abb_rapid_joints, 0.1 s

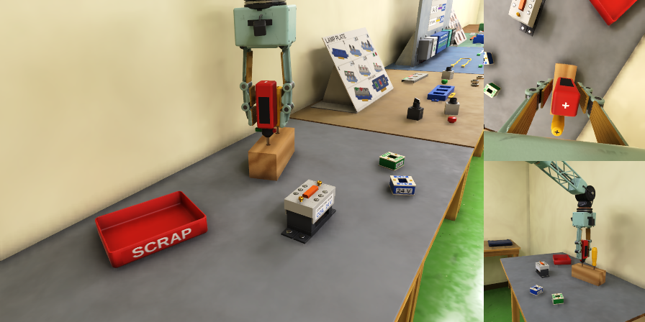R joints -13 62 53 0 65 -95, 1045 242 146, 1 0 -100, 95 31 1, 64. Torso joints 161. Base. Camera 575 903 393, 59 -70 -41, -78 -62 -6
MoveAbsJ [-13.4,61.7,52.7,0.1,65.0,-94.8], vmax, fine, tool0;
g_MoveTo 64.2;
Set_torso [160.8];
Set_base [0.0,0.0,0.0];

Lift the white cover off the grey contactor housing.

MoveAbsJ [-13.4,61.4,52.6,0.1,65.4,-94.8], vmax, fine, tool0;
